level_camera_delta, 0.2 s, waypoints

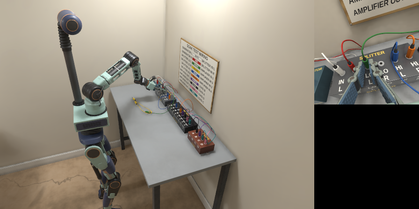R 52 1013 1843, 78 55 30, 35 1 -94, 14. Base. Camera 1098, 0 54 84, 100 0 0

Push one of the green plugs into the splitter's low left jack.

R500511501499500503486 B500500500
